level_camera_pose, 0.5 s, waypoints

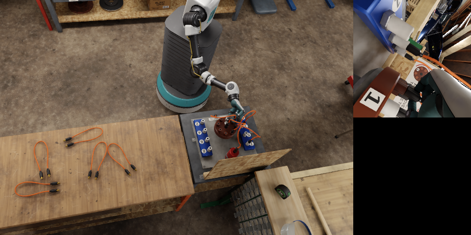R 477 1395 688, -50 16 -85, 86 1 -51, 0, tips 18 42 106, 19 50 109, 6 46 62, -10 43 57, -22 42 51. Base. Camera 2387, 9 89 45, 100 -10 0
R619849422450516415586501449000t500500500i500500500m500500500r500500500l500500500 B500500500

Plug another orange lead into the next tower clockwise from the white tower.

R619848422450516415586501450016t499485500i498519498m499498515r500498508l501498508
